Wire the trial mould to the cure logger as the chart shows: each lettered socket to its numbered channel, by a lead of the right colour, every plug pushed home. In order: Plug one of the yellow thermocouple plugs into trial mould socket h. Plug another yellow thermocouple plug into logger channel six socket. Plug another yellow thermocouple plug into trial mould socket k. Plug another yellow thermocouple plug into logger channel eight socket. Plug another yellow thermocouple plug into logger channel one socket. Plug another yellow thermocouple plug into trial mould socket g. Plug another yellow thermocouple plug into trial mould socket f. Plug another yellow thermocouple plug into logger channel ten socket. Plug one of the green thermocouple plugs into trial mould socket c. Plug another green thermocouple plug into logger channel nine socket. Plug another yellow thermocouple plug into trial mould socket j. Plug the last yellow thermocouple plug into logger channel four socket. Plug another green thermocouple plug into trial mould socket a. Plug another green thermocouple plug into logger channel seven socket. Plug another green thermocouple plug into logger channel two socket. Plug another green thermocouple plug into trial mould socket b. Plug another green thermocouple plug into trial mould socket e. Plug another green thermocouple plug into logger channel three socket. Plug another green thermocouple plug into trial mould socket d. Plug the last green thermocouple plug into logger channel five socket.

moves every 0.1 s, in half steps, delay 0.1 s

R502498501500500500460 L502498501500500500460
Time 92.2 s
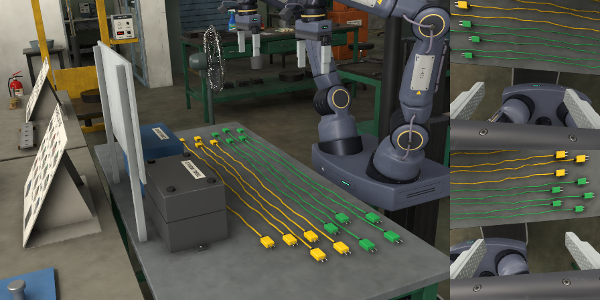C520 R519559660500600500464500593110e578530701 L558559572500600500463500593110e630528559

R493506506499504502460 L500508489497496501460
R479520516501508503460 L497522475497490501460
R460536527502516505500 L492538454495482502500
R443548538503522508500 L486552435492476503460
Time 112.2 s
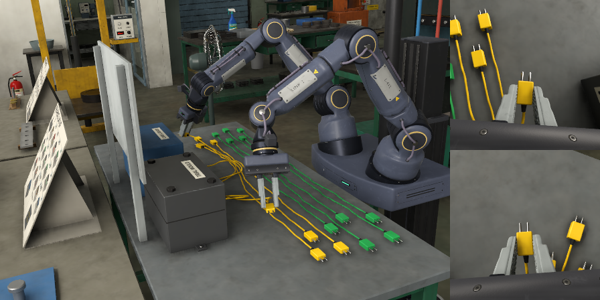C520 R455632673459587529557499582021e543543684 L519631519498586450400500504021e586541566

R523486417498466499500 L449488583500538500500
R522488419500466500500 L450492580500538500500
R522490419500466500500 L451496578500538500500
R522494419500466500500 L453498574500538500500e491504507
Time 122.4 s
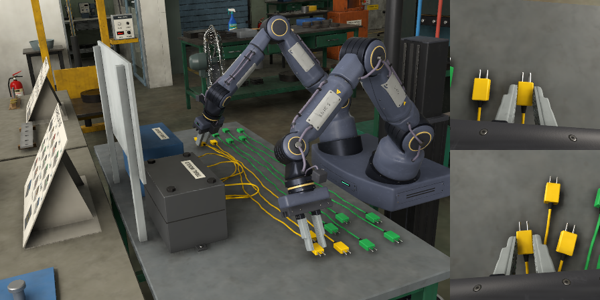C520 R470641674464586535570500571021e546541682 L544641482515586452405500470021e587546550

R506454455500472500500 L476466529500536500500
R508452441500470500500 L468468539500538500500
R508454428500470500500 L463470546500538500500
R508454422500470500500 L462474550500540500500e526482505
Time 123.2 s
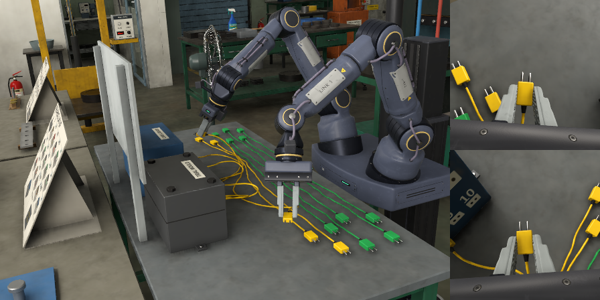C520 R473624646453586519537500593021e553536681 L529631500489586451402500522021e596538554

R510472412500470500500 L455492556502538501500
R508474411500468500500 L453494555500540500500
R506480417498468499500 L457496552500538500500
R505480419498468499500e482510485 L457498550499540502500
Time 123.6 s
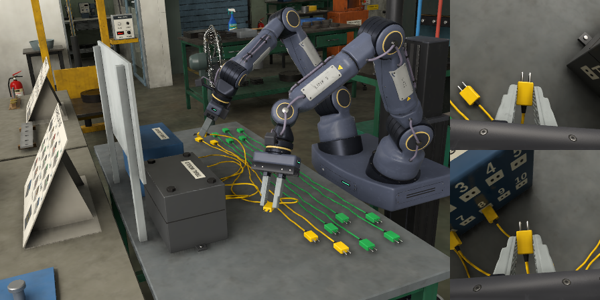C520 R475619627450586508514500599021e552537677 L519629511476587456413500549021e598537555

R505484425500468500500e482512487 L461500545499538502500
R503488430499468502500 L463502542500538500500
R500492438499468502500 L462504537502538501500
R498494444500470500500 L464506533502540501500
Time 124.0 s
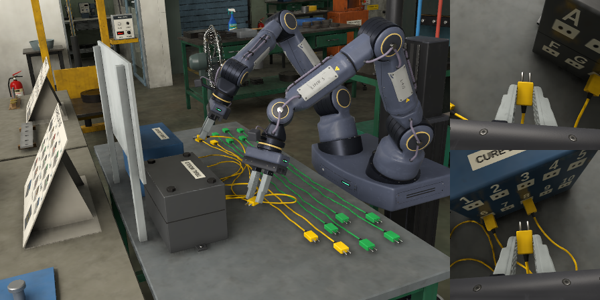C520 R475616610450586494488500599021e548539673 L509630521463586466433500574021e597538553

R498498450500468500500 L470506529500540500500
R495502457500470500500 L471506525500538500500
R491506462498476499500 L471508521500534500500
R486510465498482499500 L469514514500530500500
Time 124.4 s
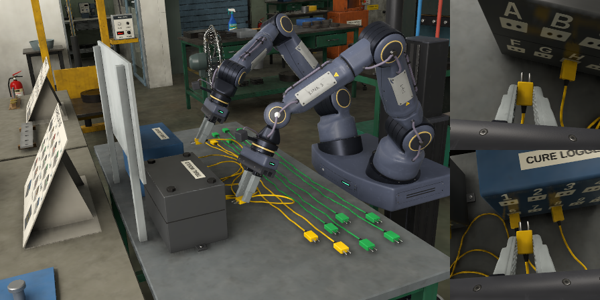C520 R474616601452587485469499595021e545541672 L503631526456587476453500588021e597540549

R480514475499490502500 L467520507500518500500
R480516484 L468524501
R488512493 L479516499
L494504500499500502500
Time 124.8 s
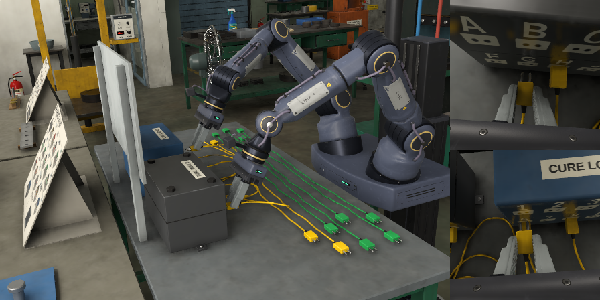C520 R470620596453586482463500593021e540546668 L496636527454587481463500593021e591546545

hold
hold
hold
hold
hold
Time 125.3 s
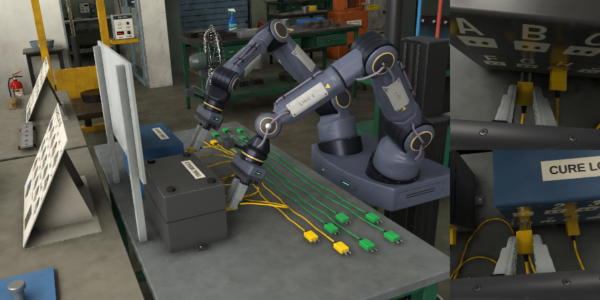C520 R470620596453586482463500593021e540546668 L496636527453586481463500593021e591546545

R501498503
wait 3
R500496500 L498496499500502500500
R494496498 L494496498503502499500
R491496496 L493496497
R489498496 L491498496
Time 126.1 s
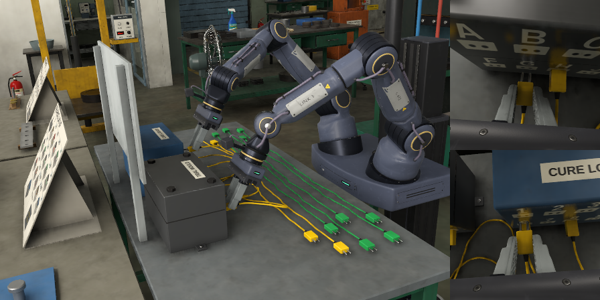C520 R468619596453586482463500593021e540546668 L495636527454587483464500593021e590547544

R489498496 L488498498
R489498496 L489498496
L493498497
R496498499
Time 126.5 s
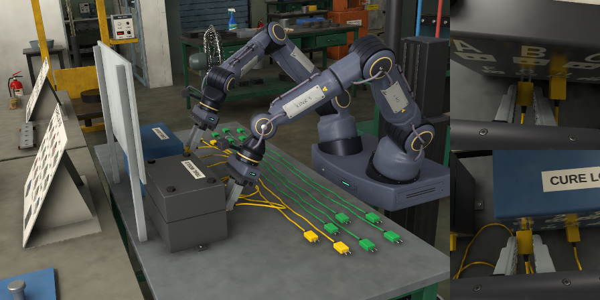C520 R466619595454587482463500593021e538548666 L493636526454587483464500593021e589548543

hold
hold
R491498496498500499500 L491498496
R483498494 L483498494
R479498492 L478498491
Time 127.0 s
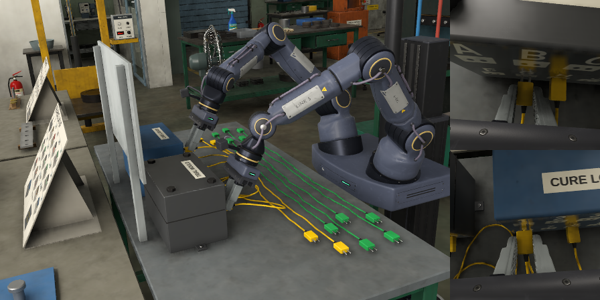C520 R465619594454587482464500593021e537549666 L492636525454587483464500593021e587549543

R479498492 L478498491
R479498492 L479498492
L487498495
R496498499 L496498499
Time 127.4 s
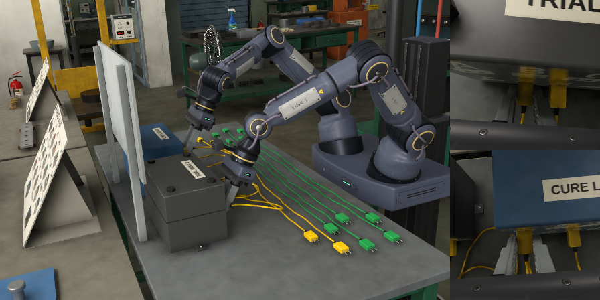C520 R464619594455588482464500593021e536550665 L490636525455588483464500593021e586551543

R503498503 L504498501
R505498504 L506498502
hold
hold
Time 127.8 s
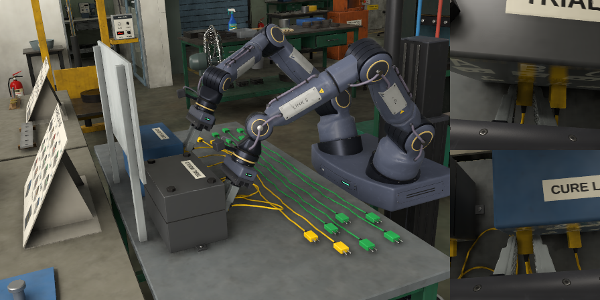C520 R464619594454587481463501593021e537549666 L490636525454587483464500593021e587549543

hold
hold
R504498501500500500510 L504498501500500500510
R504498501500500500508 L504498501500500500508
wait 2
